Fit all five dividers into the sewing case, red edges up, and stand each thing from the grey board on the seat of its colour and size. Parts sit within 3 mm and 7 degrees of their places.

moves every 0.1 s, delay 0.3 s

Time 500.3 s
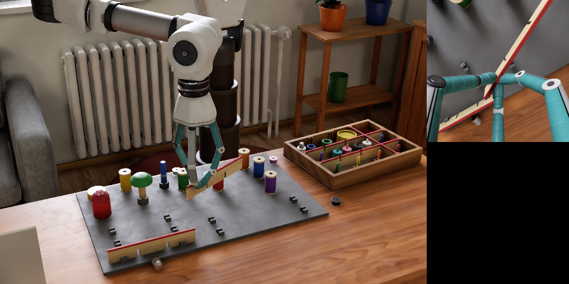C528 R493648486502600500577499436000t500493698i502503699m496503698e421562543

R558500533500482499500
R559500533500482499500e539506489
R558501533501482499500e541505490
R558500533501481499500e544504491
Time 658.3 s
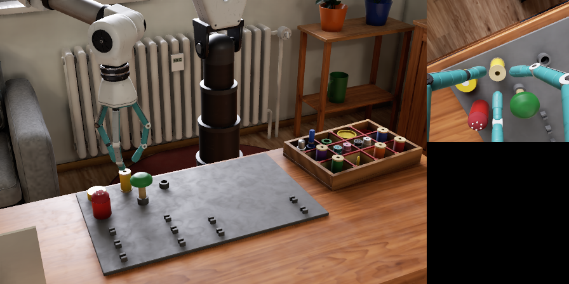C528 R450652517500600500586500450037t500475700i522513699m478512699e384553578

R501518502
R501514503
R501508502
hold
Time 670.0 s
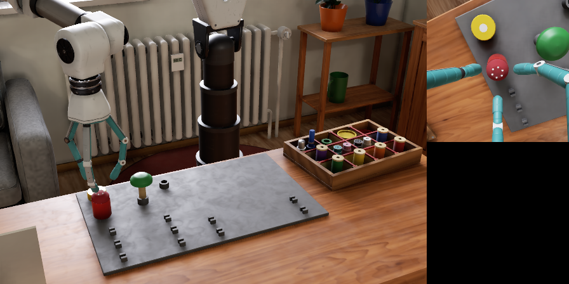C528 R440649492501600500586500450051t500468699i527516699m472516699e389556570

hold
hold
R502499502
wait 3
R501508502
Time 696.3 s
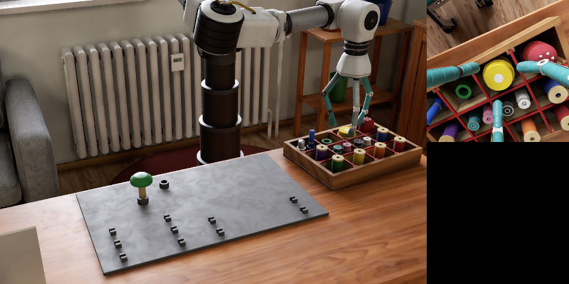C528 R590657573501600500587499450063t500464699i533518699m465520700e505580544

R445491472e434491479
R442495470
R442496470
R443497470
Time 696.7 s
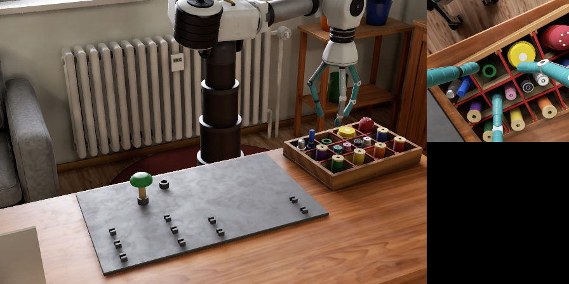C528 R580648567501600500587499450060t500464699i532519699m468518699e494576538

R443497471
R443497471
R443497471e429490505
R443497470e431488509
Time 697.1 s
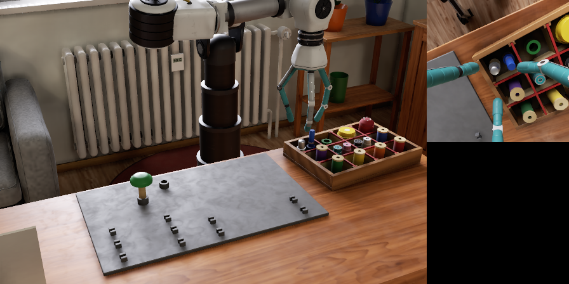C528 R556646554501600500587499450060t500464699i532519699m469518700e471573533

R443497470e432488513
R443497470e434489517
R442497471e437488520
R443497471e439488523
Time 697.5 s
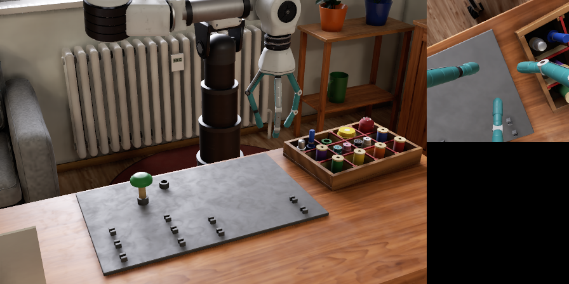C528 R536645543501600500587499450060t500464699i532519699m469518700e448570535

R443497471500500501500e443488525
R443496470e447488527
R443496470e451487528
R443496470
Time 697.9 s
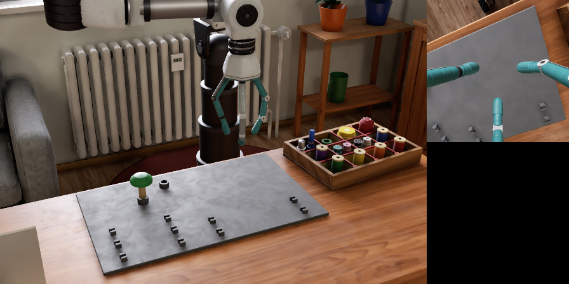C528 R515644532501600500587499450060t500464699i532519699m469518700e427565541

R443497471
R443497470
R443497470
R443498471
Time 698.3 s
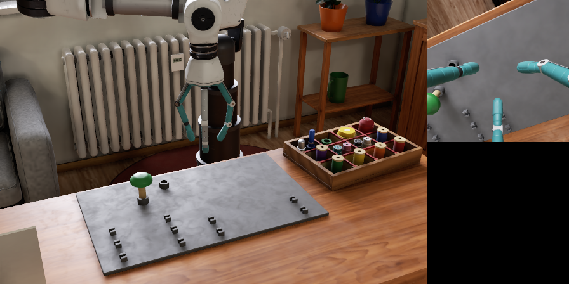C528 R497643523501600500587500450060t500464699i532519699m469518700e409561550

R446501473
R451505475
R464511482
R478514489
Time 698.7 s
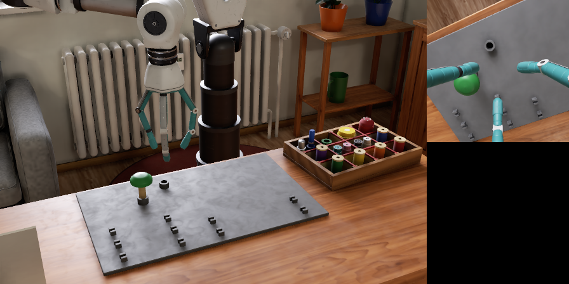C528 R473642510500600500587500450060t500464699i532519699m469518700e398558560

R491511496
R498506500
hold
hold
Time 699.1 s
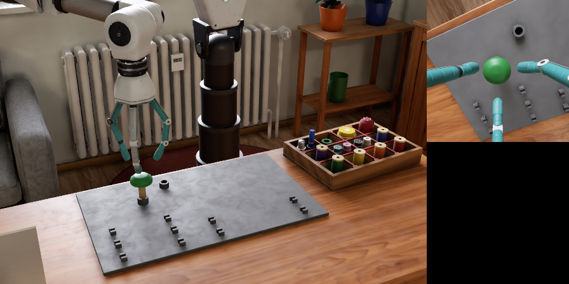C528 R461645504500600501587500450060t500464699i532519699m469518700e393556566

hold
hold
hold
R501499502
R502499502
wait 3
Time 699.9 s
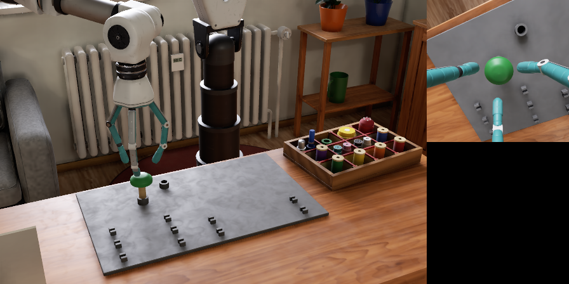C528 R460646504500600500587500450060t500464699i532519699m469518700e393557566

hold
R501507502
R501514502
R501522502
R500524502
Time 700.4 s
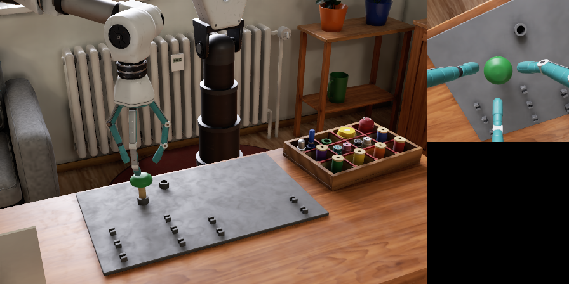C528 R461646504500600500587500450060t500464699i532519699m469518700e393557566

R500522502
R500517503
R501509502
R501504502
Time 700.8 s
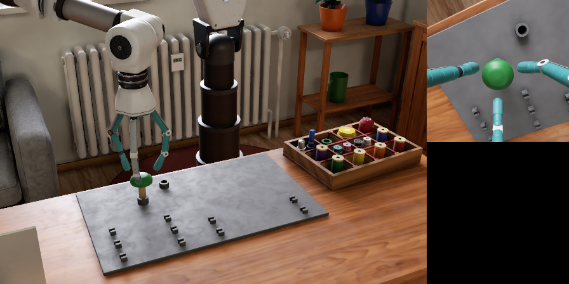C528 R461651504500600500587500450060t500464699i532519699m469518700e393558565

hold
hold
hold
Rt500505500i496497500m505498500
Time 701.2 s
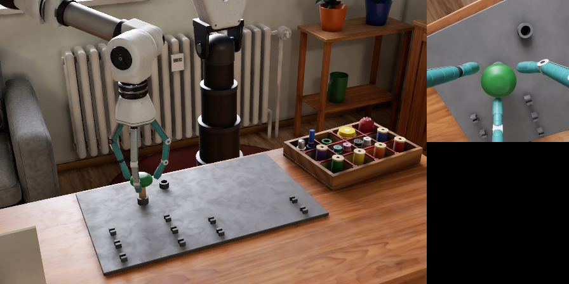C528 R461657504500600500587500450060t500464699i532519699m469518700e394559564

Ri491495500
Rt500505500i496498500m504497500
Rt500505500i496498500m504497500
Rt500501500i499499500m501499500
Rt500506499i491495498m509495498
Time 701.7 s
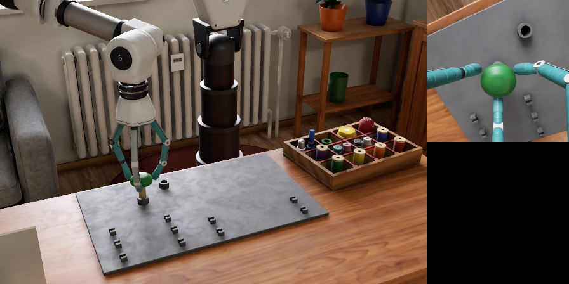C528 R461657504500600500587500450051t500468699i528516699m472516700e394559564

Rt500512497i483490495m517490495
Rt500516495i479488493m522488493
R501495502m521488493
R501486502
R503474503i479488493
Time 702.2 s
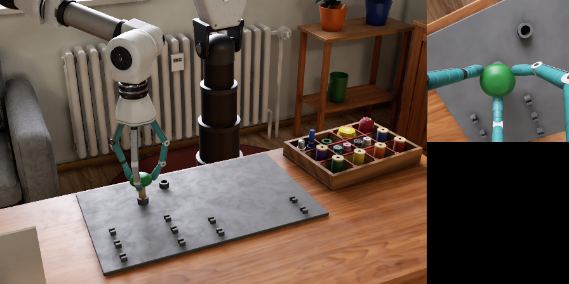C528 R461657504500600500587500450045t500471699i524514699m474515700e394559564

R506465506t500514497m520487493
R518462512
R534465520
R549474527e518500480
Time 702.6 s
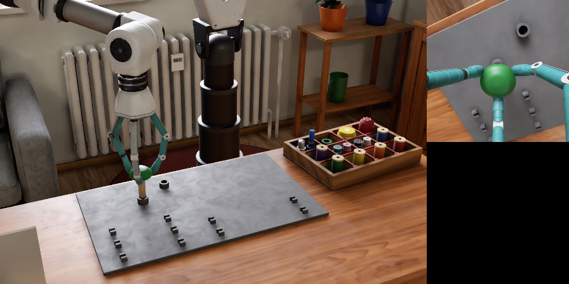C528 R461651504500600500587500450044t500472698i524514699m475515699e393558565

R558483531
R561489533
R561493535
R561494535
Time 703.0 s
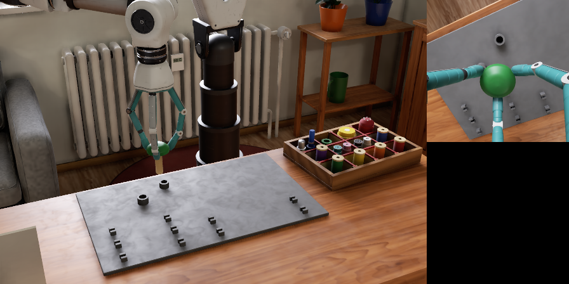C528 R473640510500600500587500450044t500472699i524514699m475514699e395557563

R561494535
R561494535e540505473
R561494535
R561494535
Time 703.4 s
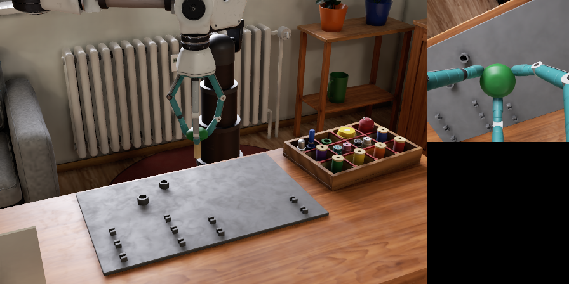C528 R495637521500600500587500450044t500472699i524514699m475514699e407559552

R561494535
R561495534
R561495534
R561496535e553503486
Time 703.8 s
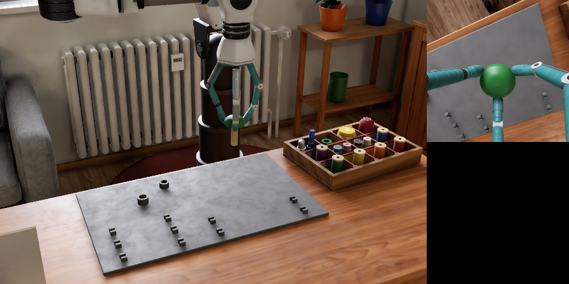C528 R513635531500600500587500450044t500472699i524514699m475514699e424561541

R561496535
R561498535
R561501534500500499500
R560506534
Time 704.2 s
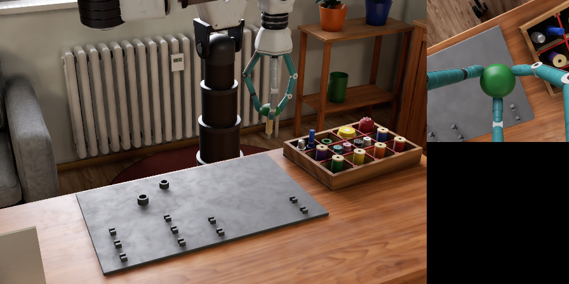C528 R538633544499600500587500450044t500472699i524514699m475514699e446563534

R559511534
R554520531
R547530527
R534535520e523518508
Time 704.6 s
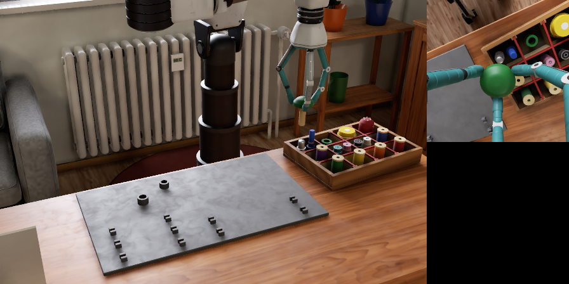C528 R557633554500600500587500450044t500472699i524514699m475514699e471564532

R519532512e507517505
R507524506
hold
hold
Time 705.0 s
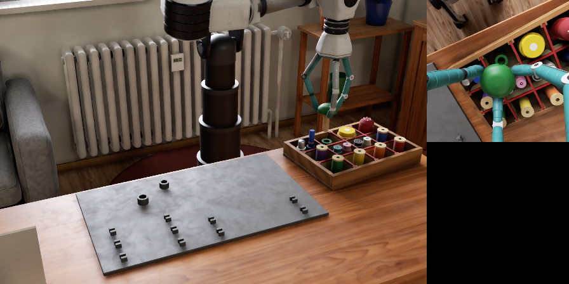C528 R575643564499600500587501450044t500472699i524514699m475514699e489570536

hold
hold
hold
hold
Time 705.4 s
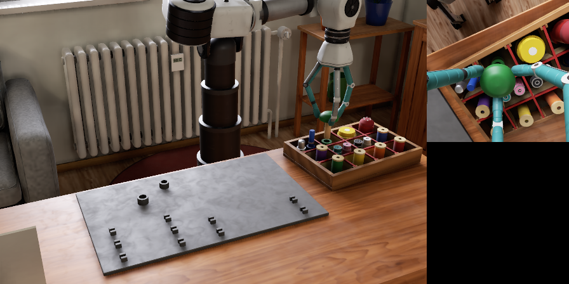C528 R576648564500600500587500450044t500472699i524514699m475514699e491573536

R500501502
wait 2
R501502501500500501500
R501504501
R502506501500500502500
R501507501
R501508502
R500508502
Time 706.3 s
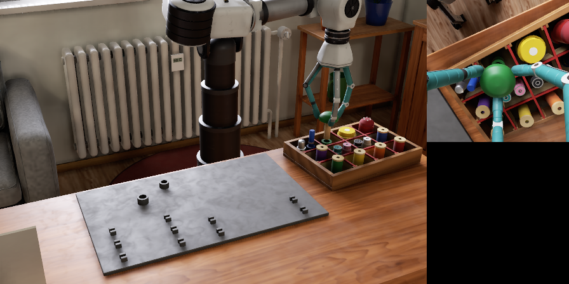C528 R576648564500600500587500450044t500472699i524514699m475514699e491573537

R501507502
R501507501
R501507501
R500508502
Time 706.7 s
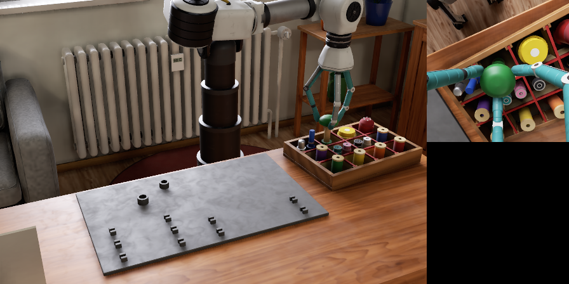C528 R576650564499600500586501450044t500472699i524514699m475514699e492574537

R500507502t500514497i479489493m521488493
R500508502
R500507501
R500508501
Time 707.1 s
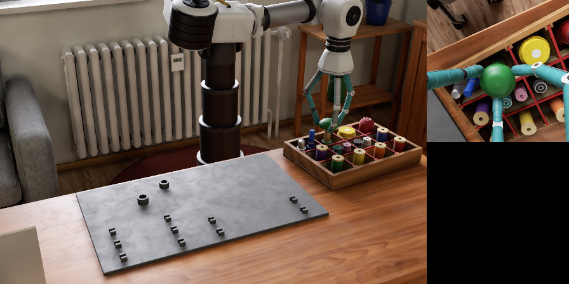C528 R576653564499600500587501450044t500472699i524514699m475514699e492576537

R500506501
hold
hold
Rt500511497i484492495m516491495
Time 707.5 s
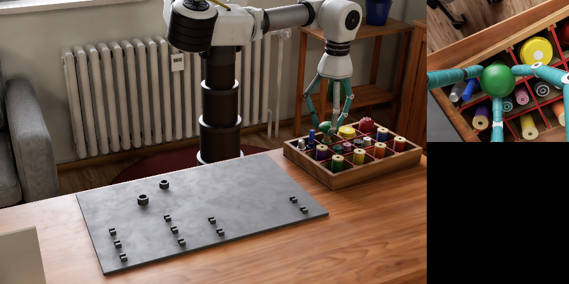C528 R576656564499600500587501450044t500472699i524514699m475514699e491577538

Rt500504499i495497499m505497499
Rt500499500i501500500m499500500
Rt500499500i501501500m499501500
Rt500498500i501501500m499501500
Rt500498500i501501500m498501500
R501501502t500498500i502501500m498501500
hold
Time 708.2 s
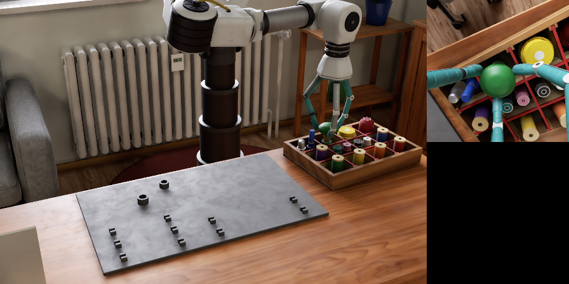C528 R576656564499600500587501450048t500470699i526515699m473515699e491577538

Ri502501500m499501500
Rt500499500
Rt500499501
Rt500499501m499500500
Ri501500500
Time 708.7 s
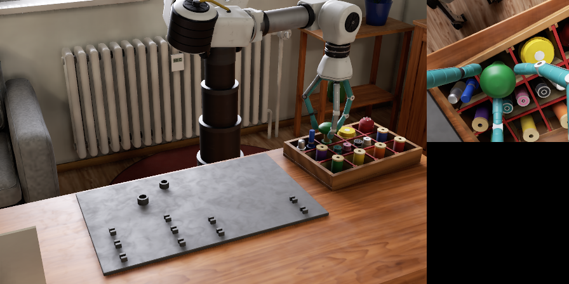C528 R576657564499600500587501450053t500467699i528517699m471517699e491578538

hold
R500499502t500497500i503502500m498502500
R500491502t500491500i507504500m493504500
R501480501t500487500i511507500m489507500
R501465501t500487500i512507500m488507500
R502452502e493473492
R505443502500500500500
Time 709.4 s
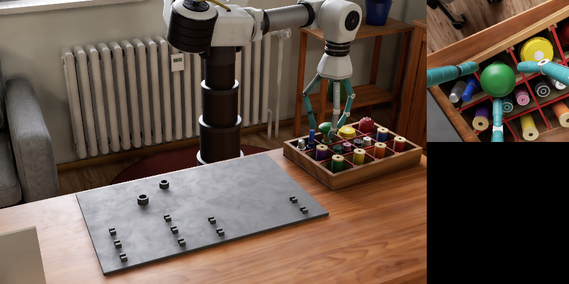C528 R576655564499600500587501450067t500459700i534520699m466520699e491577538

R509439501
R515442500500500500500
R519448499
R520460500500500500500
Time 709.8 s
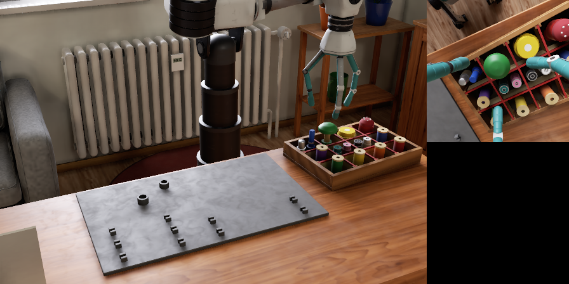C528 R577638564499600500586501450089t500449700i544526699m456526699e492569536

R516473500
R511486501
hold
hold
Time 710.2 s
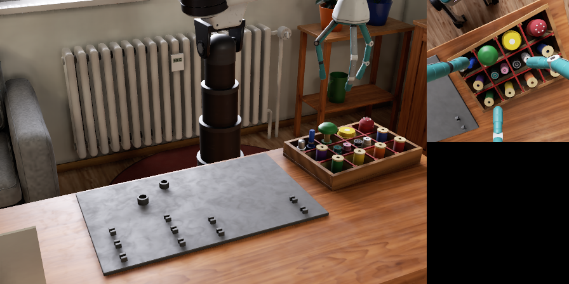C528 R583620563500600500587500450089t500449700i544526699m456526699e498558537

R500500501
hold
hold
hold
hold
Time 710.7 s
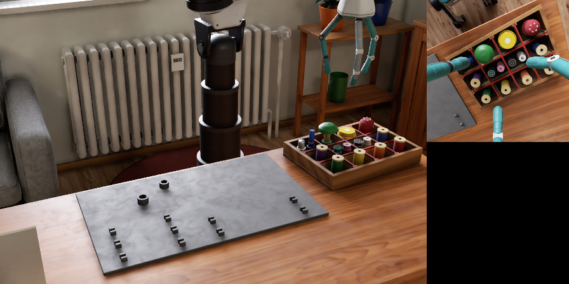C528 R585618563499600500586501450089t500449700i544526699m456526699e500556537

hold
hold
hold
hold
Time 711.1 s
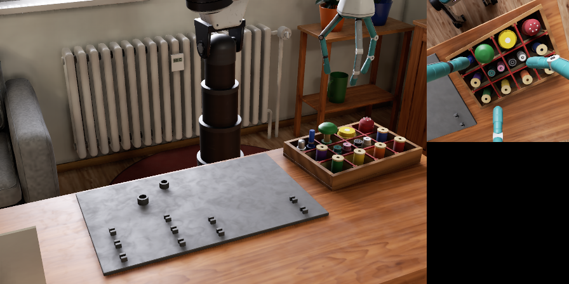C528 R584618563499600500586500450089t500449700i544526699m456526699e500556537

hold
hold
hold
hold
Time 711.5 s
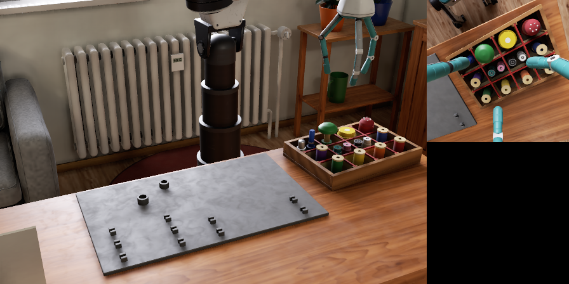C528 R584618563499600500586500450089t500449700i544526699m456526699e500556537

done
